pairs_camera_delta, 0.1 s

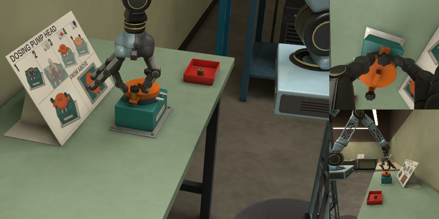R -89 -70 1580, -3 87 48, -100 -4 1, 36, tips 0 -31 176, 30 120 161, 0 28 178, -30 124 157. Camera 856, 3 -88 -48

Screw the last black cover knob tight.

position x=+0 y=+0 z=+0 rotation rx=+0.6 ry=-20.1 rz=-11.1 thumb thumb_x=+0 thumb_y=+0 thumb_z=+0 index index_x=+0 index_y=+3 index_z=-3 middle middle_x=+0 middle_y=+0 middle_z=+0 ring ring_x=+0 ring_y=+0 ring_z=+0
